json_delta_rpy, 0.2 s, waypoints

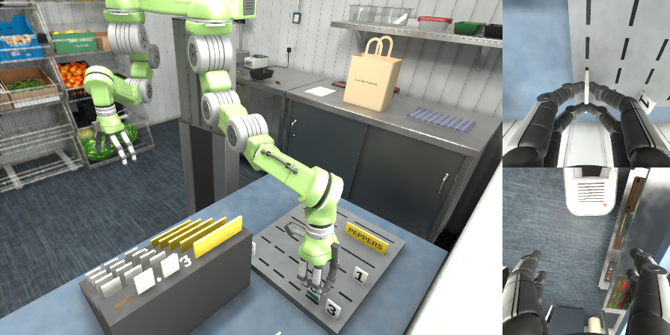R 314 -48 162, 0 0 -100, 0 100 0, 126, tips 18 -74 147, 18 74 147, -18 74 147, -18 -74 147. L 340 737 90, 4 17 -99, -98 19 0, 0, tips 19 8 146, 18 -7 147, -18 -5 145, -18 5 145. Base. Camera 814 840 678, -72 -46 -52, -56 83 4

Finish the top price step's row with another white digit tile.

{"right": {"position": {"x": -0.3, "y": 0.1, "z": 0.1}}, "left": {"position": {"x": 0.7, "y": 0.3, "z": 4.6}, "thumb": {"thumb_x": 0.0, "thumb_y": -17.8, "thumb_z": -9.5}, "index": {"index_x": 0.0, "index_y": 26.7, "index_z": -14.9}, "middle": {"middle_x": 0.0, "middle_y": 23.0, "middle_z": -13.3}, "ring": {"ring_x": 0.0, "ring_y": -22.9, "ring_z": -13.4}}, "base": {"forward": -0.1, "left": 0.0, "turn_left": 0.0}}
